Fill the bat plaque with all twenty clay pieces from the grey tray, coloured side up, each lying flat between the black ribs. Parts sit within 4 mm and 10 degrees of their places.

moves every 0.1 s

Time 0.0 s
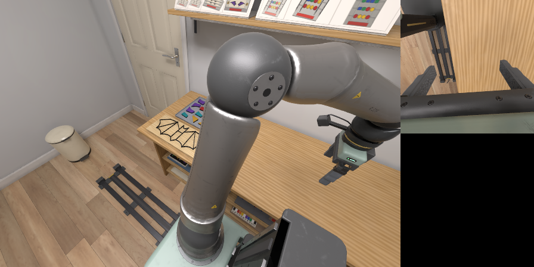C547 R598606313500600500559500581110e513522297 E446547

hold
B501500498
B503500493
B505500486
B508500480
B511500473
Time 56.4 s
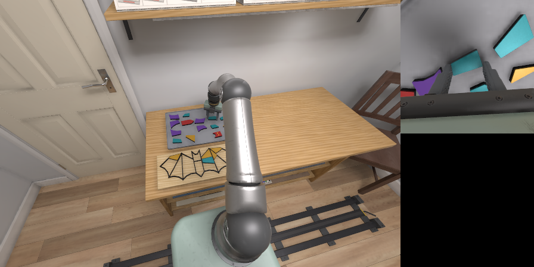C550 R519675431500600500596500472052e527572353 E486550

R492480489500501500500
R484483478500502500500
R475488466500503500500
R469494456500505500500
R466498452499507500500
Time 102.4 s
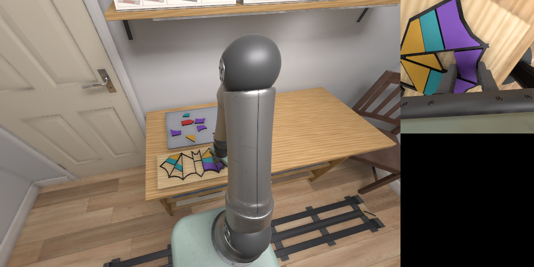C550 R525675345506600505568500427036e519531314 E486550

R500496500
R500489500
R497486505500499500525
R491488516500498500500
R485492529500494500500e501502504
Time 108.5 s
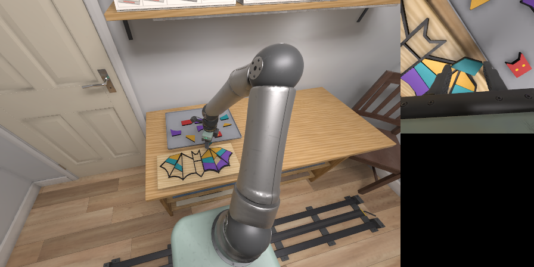C550 R512669371500600501530499595053e536538325 E486550

R526501451499486500500
R523502456499490500500
R518505466499494500500
R512508477
R506506488
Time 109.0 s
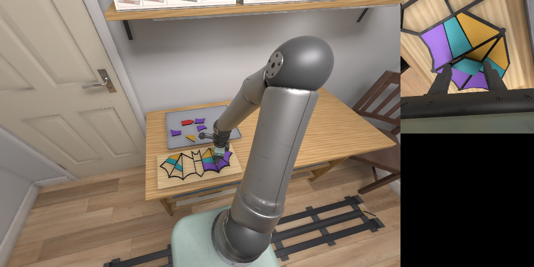C550 R522671352500600500517500599053e541532315 E486550

R502502496
hold
R500500500
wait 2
R500503500
R500505500
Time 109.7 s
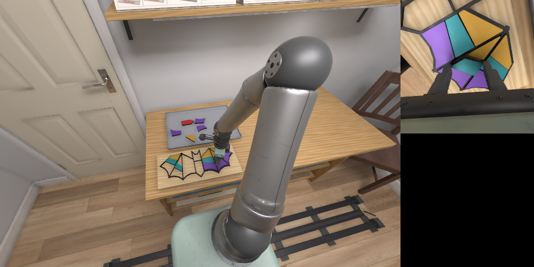C550 R522672352500600500517500599053e540532316 E486550

R500507500
R500507500
R500505500
hold
hold
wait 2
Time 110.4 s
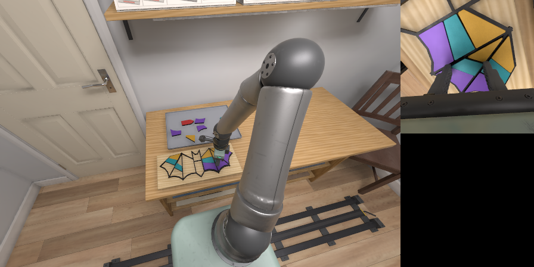C550 R522675352500600500517500599053e540534318 E486550

R500500500501500500510
R500500500501500500505
hold
hold
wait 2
R500493500
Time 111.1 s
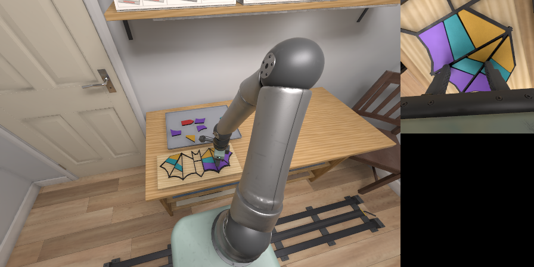C550 R522675352500600501517499599058e539534318 E486550

R499486501500500500512
R491487508500502500500
R480493517499505500500
R470497525499511500500
R465498531500518500500e484511518
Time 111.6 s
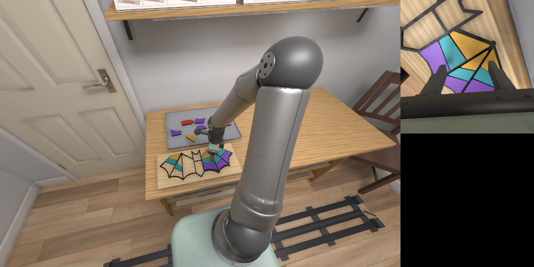C550 R514669359500600500526500597070e537533318 E486550

R460499534500522500500
R459500535500524500500
R458500536501525500500
R458500536501526500500
R458500536500526500500
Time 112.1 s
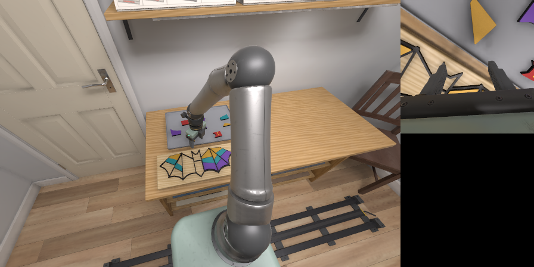C550 R492669378501600500566500575070e523541329 E486550

R459500536500525500500
R459500536501525500500
R459501535501524501500
R462503532501521501500
R468504528501516500500
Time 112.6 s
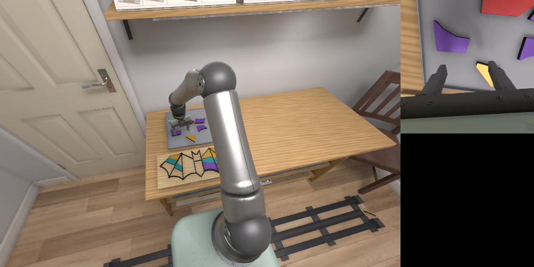C550 R469669398500600500593500537070e507554338 E486550

R476508521500509500500
R485512514500504500500
R493508506
hold
R500500500
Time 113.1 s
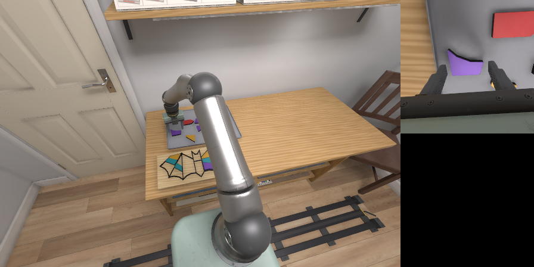C550 R462673404500600500596500529070e501562343 E486550

hold
hold
hold
R500507500
R499513499
R499512499
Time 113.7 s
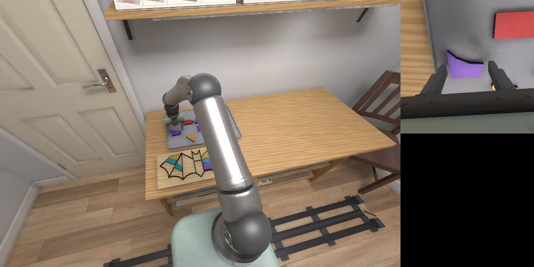C550 R462676404500600500596500529070e501563343 E486550

R499506500
R500503500
hold
hold
R500500500500500500460
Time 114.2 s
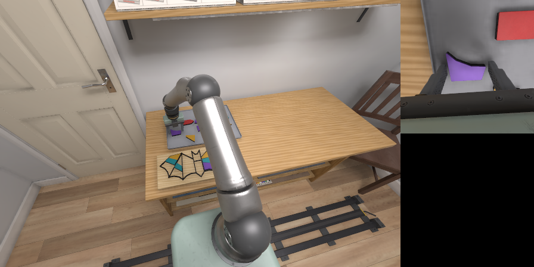C550 R461678404500600500596500529070e500564344 E486550

R500500500500500500460
R500500500500500500460
R500500500500500500490
R500500500500500500490
R500500500500500500490
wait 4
R500491500
R500483498500499500500
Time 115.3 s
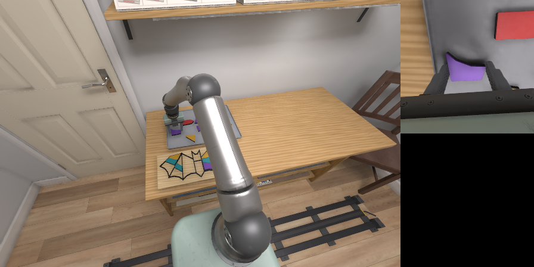C550 R462675404500600500596500529062e501563343 E486550

R499480488500492500500
R498482478500483500500
R498488473500474500500
R497494471500466500500
R497498471499463500500e513488495
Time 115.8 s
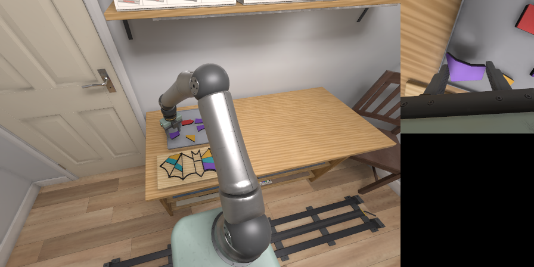C550 R460669391500600500573500569062e505553337 E486550

R497499471499463500500e513490496
R498500472500463500500e511491495
R497500471500463500500
R498500471500463500500
R498500471500463500500
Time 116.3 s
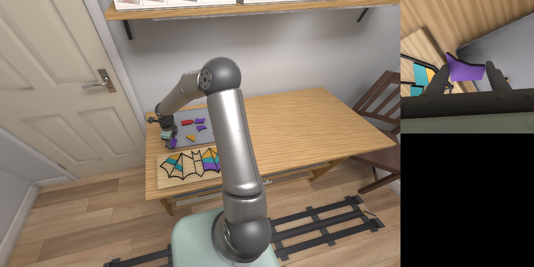C550 R459669375500600501510499600062e510548334 E486550

R497500471500463500500
R497500471499463500500
R497500471499463500500
R497500472500463500500
R498500472500463500500
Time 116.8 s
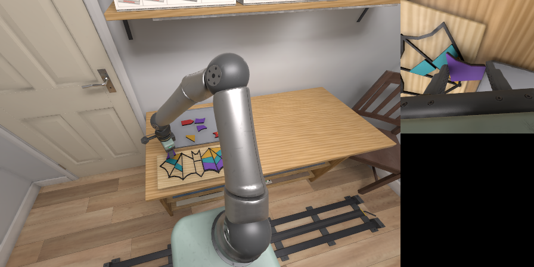C550 R457669361500600500448500585062e514545332 E486550

R498500471500463500500
R497501469500464500500
R497502469500467500500
R498505473500478500500
R498508480499489500500
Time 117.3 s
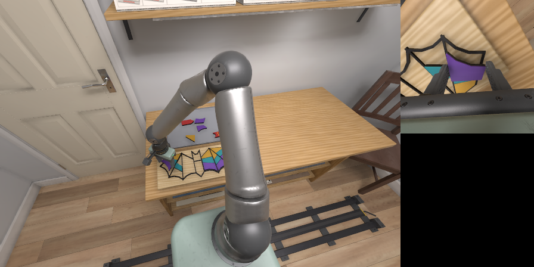C550 R456670345500600501408500539062e514543330 E486550

R499506489
R500502497500499500500
hold
hold
hold
R500502500
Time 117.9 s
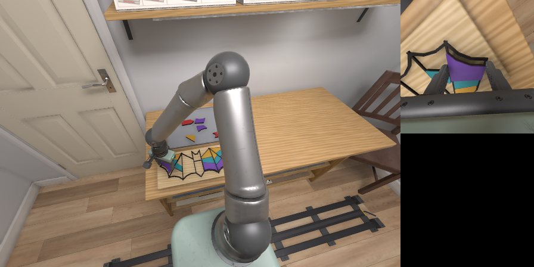C550 R456671342500600500407500536062e513544330 E486550

R500505500
R499507500
R500507500
R500506500
R500505500
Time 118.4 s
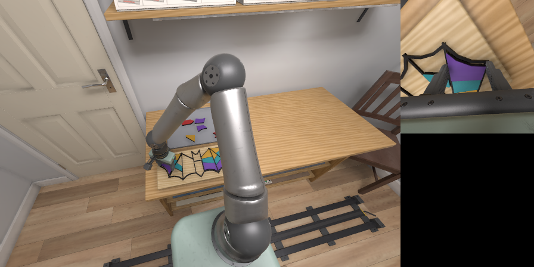C550 R455675342500600500407500536062e511546332 E486550

hold
hold
hold
R500500500500500500510
R500500500500500500505
hold
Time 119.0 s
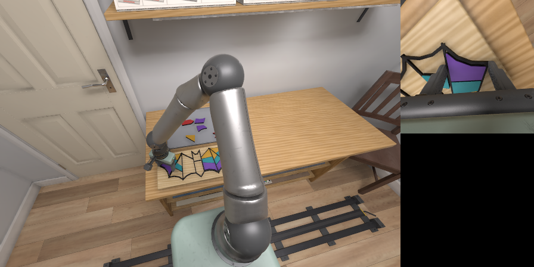C550 R455675342500600500407500536067e511546332 E486550

hold
R500496500
R500489500e508496498
R504486505500501500500
R511488515500505500500
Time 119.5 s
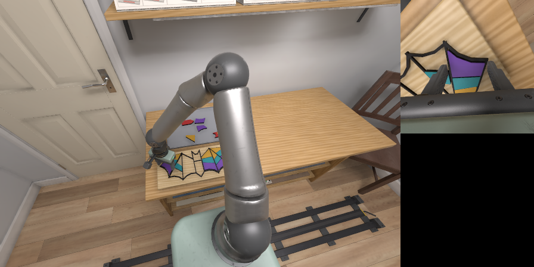C550 R456672343500600500407500536067e514544331 E486550

R517491526500513500500
R523495534500523500500
R527499537500531500500
R527500538500535500500
R527500539500536500500
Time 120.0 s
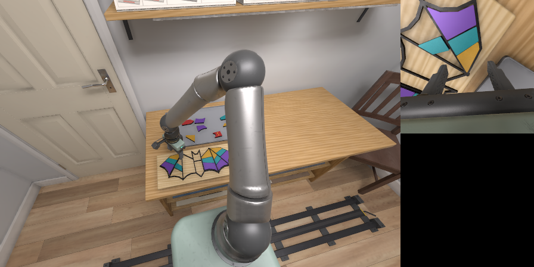C550 R469669361500600500433500574067e522543331 E486550

R527500539500536500500
R527500539500537500500
R526500538500537500500
R526500538500536500500
R527500539500536500500
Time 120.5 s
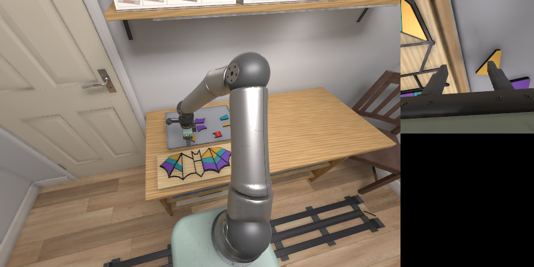C550 R482669380500600500491500600067e526546334 E486550

R527500539500536500500
R527500539500536500500
R526501538500534499500
R525503537501529499500
R521506531501520500500
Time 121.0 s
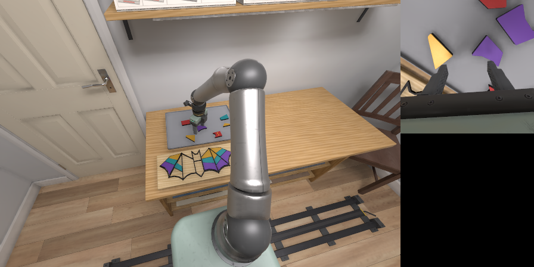C550 R498670403500600500559500581067e528553340 E486550

R516511521500510500500
R509511512500504500500
hold
R500500501
hold
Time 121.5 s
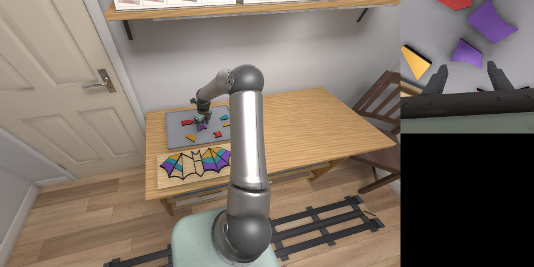C550 R503673409500600500567500574067e529557344 E486550

hold
hold
R499507500
R499513499500499500500
R499512499
R500507500
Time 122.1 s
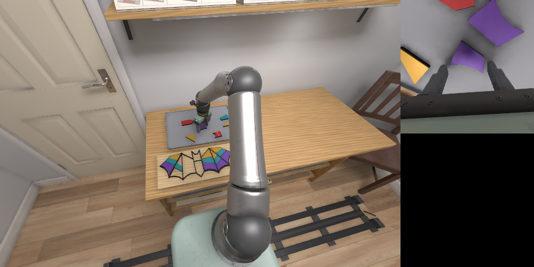C550 R503677409500600500566500575067e529559345 E486550

hold
R500501500
R500500500500500500460
R500500500500500500460
R500500500500500500460
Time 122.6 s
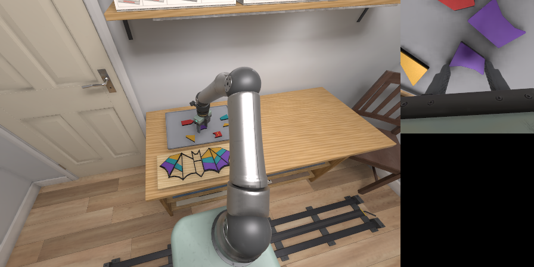C550 R503678409500600500566500575059e529560346 E486550

R500500500500500500490
R500500500500500500490
R500500500500500500490
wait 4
R500491500e504496497
R499483498e505490493
R496480488500502500500
R490483476500503500500
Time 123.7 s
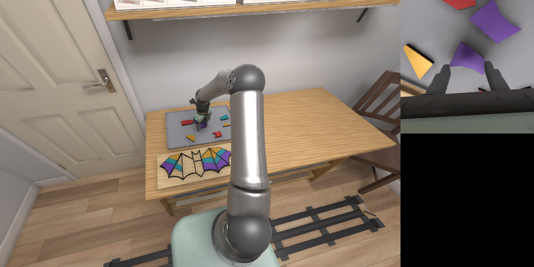C550 R502673408500600500566500575058e529556343 E486550

R484488463500507500500
R480494453500511500500
R478498447499513500500
R477499446499514500500
R477500447500515500500
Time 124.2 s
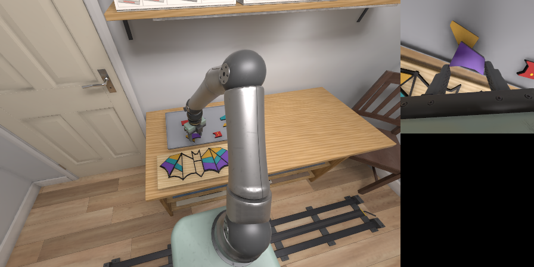C550 R491669382500600500580500559058e521542330 E486550

R478500446500515500500
R478500446499514500500
R478500446499514500500
R477500446499514500500
R478500447500514500500
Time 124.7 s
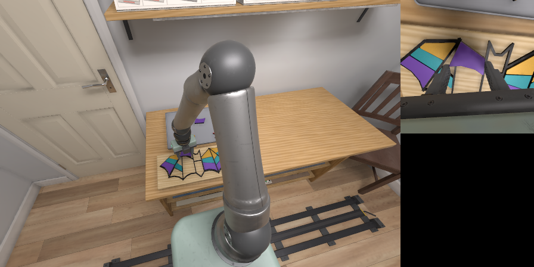C550 R479669355500600500593500537058e509533315 E486550

R480501451500512500500
R482502457499509500500
R486505468499505500500
R491508479
R496506489
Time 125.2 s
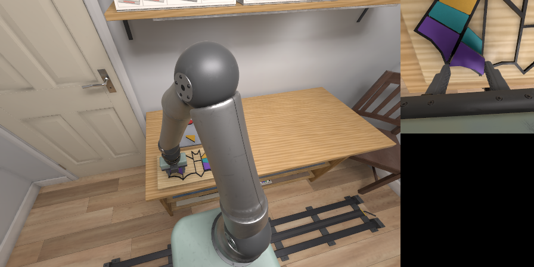C550 R469671331500600500598500521058e500531306 E486550

hold
hold
hold
R500500500500501500500
hold
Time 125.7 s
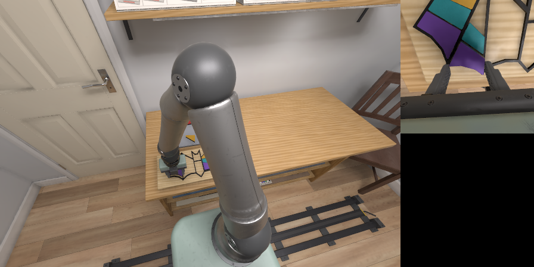C550 R469671331500600500598500520058e500531306 E486550

hold
R500502500
R499505500500501500500
R499507500
R500507500
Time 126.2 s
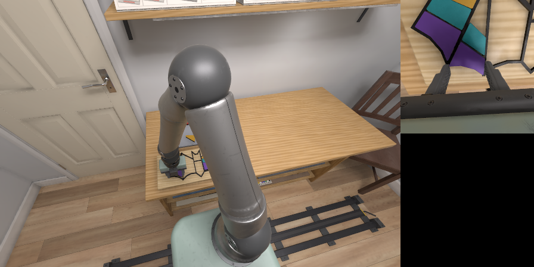C550 R469674330500600500598500519058e498532307 E486550

R501506500
R500505500
R500503500
hold
hold
R500500500500500500510
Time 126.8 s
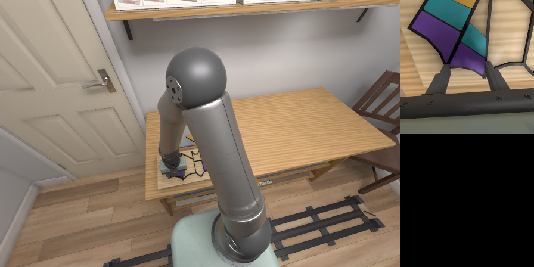C550 R469676330500600500598500519058e497533308 E486550

R500500500500500500505
hold
hold
R500496500
R500489500
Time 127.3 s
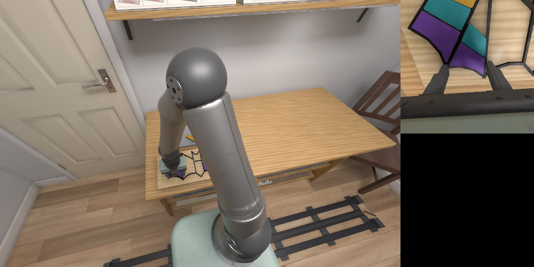C550 R469675330500600500598500519063e497533308 E486550

R503486507500499500477
R506488520500497500500
R510492534500491500500
R514495546500483500500
R517498553500477499500
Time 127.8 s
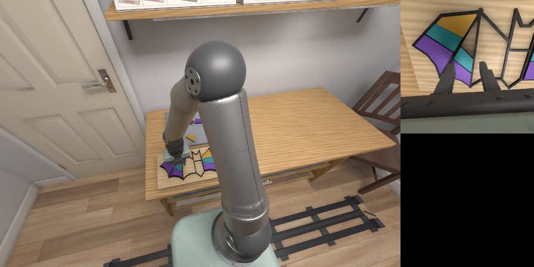C550 R473669344500600500594500533040e506532312 E486550

R518500556500474499500
R518500557501472500500
R519500558501471500500e527517531
R519500557501471500500
R518500557501471500500
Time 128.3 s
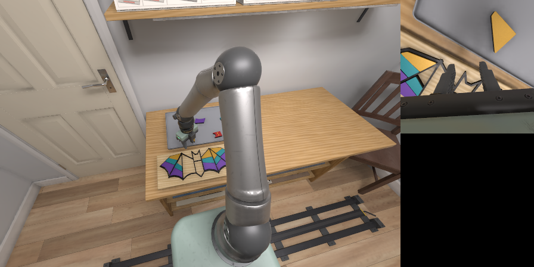C550 R484669376500600500564499577040e519541329 E486550

R518500557501471499500
R518501557501472499500
R518500557501472500500
R518500557501471500500
R517501556501474500500
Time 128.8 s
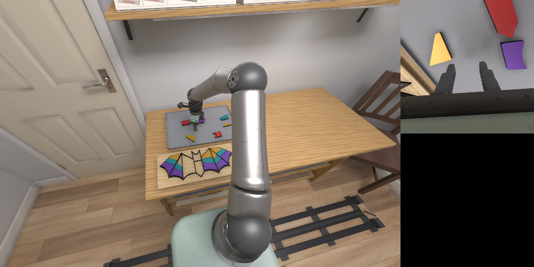C550 R494669407501600502514498599040e531557344 E486550

R515503552501479500500
R513507542501485500500
R509512529501492500500
R504511516
R501505506
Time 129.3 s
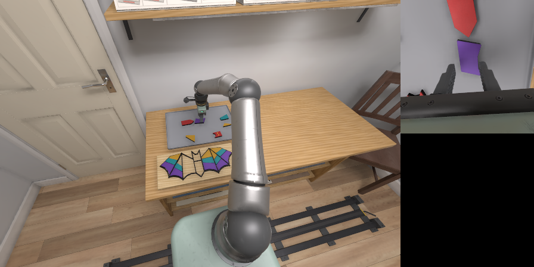C550 R501673427500600502490498600040e534573353 E486550

hold
hold
hold
hold
R500507501
R500513501500499500500
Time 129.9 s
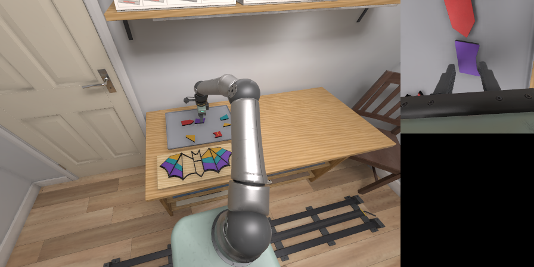C550 R501674428500600503491497600040e534573353 E486550

R500512500
R500507500
hold
hold
R500500500500500500460
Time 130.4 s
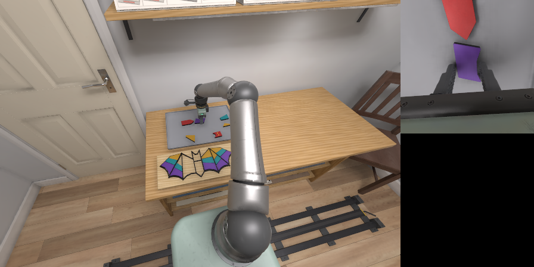C550 R501678428500600502490498599040e533575354 E486550

hold
hold
hold
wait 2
R500491500
R500483498500501500500
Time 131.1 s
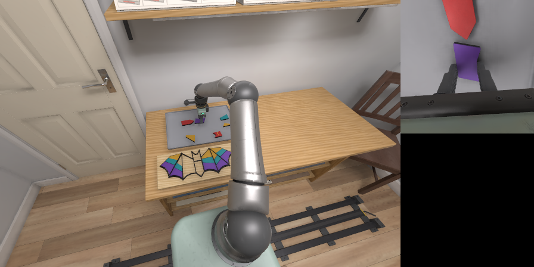C550 R501677428500600502490498599033e534575354 E486550

R498479487500505500500
R495482474500512500500
R493487465500523500500
R492494460500534500500
R492498459499538500500
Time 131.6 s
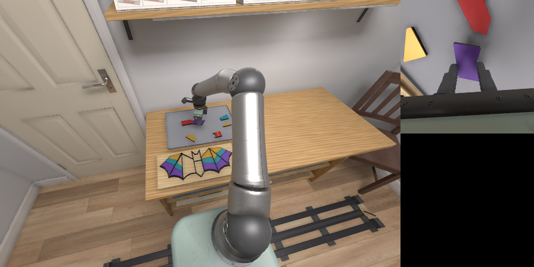C550 R498669416501600503517497599033e531559345 E486550

R492499460499539500500
R493500461499540500500e485478481
R493500461500540500500
R493500461500539500500
R492500461499539500500
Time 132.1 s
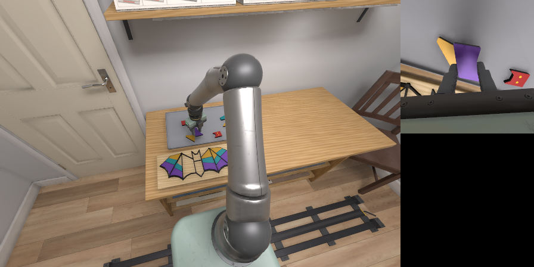C550 R494669394502600502580497560033e521546334 E486550

R493500461499539500500
R493500461500539500500
R492499461500540500500
R492499461499540500500
R492500461499539500500
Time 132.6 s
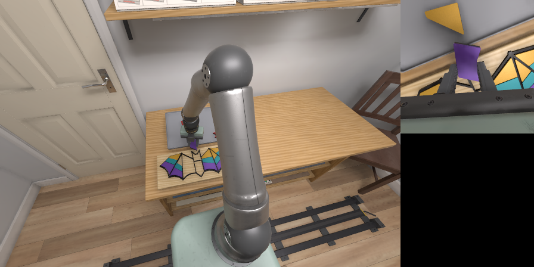C550 R489669372502600500599498488033e511537321 E486550

R493501461500539500500
R493500461500539500500
R492500461500539500500
R492501460500535500500
R492502459499530500500
